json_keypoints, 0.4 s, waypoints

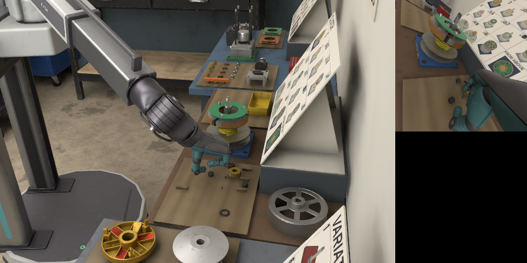R 590 -508 33, 3 1 -100, 90 42 3, 17, tips 16 21 105, 17 71 105, 6 36 87, -9 32 79, -18 32 70. Base. Camera 573 -1400 660, -2 87 -50, 100 0 -4
{"arm": {"points": [585.9, -509.1, 152.8, 573.1, -516.1, 32.3, 606.8, -500.3, 33.5], "thumb": [16.4, 21.3, 105.4], "index": [17.1, 70.8, 105.5], "middle": [6.5, 36.3, 86.7], "ring": [-8.8, 31.6, 78.5], "little": [-18.1, 32.3, 70.5]}, "base": [0.0, 0.0, 0.000]}

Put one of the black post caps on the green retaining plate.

{"arm": {"points": [586.3, -509.0, 151.2, 577.5, -514.2, 30.7, 603.6, -501.9, 31.8], "thumb": [17.2, 28.1, 104.1], "index": [18.0, 66.7, 105.4], "middle": [6.6, 36.7, 86.4], "ring": [-9.0, 31.5, 78.7], "little": [-17.5, 32.5, 70.7]}}
